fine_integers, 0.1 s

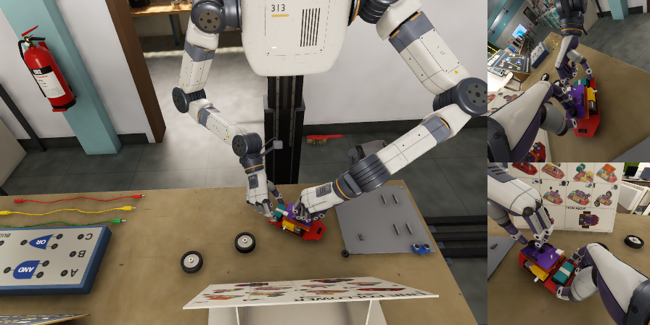R 381 -60 25, 16 51 -84, 96 -27 2, 34, tips 20 15 124, 16 83 125, 6 44 73, -10 40 65, -22 40 58. L 436 30 68, 5 -7 -100, 13 99 -7, 23, tips 15 -27 125, 24 -66 125, 7 -66 125, -10 -40 66, -21 -39 59. Base. Camera 932 -108 771, -72 -5 -70, -1 100 -7
38070,-5973,2456,-21769,-16671,-6548,3361,2008,1462,12383,1638,8279,12506,608,4367,7324,-963,4001,6515,-2164,3972,5846,43645,2958,6802,1952,30747,-1097,2335,1548,-2748,12451,2355,-6578,12530,662,-6588,12483,-977,-4025,6583,-2140,-3918,5942,0,0,0

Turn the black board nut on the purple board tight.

37848,-6065,1474,-21846,-16655,-6290,3168,1510,1537,12395,1536,7898,12504,611,4369,7247,-964,4004,6530,-2148,3972,5850,43632,2944,6597,1991,30757,-1088,2333,1544,-2754,12449,2358,-6593,12534,635,-6618,12507,-981,-4020,6584,-2126,-3921,5887,0,12,-2
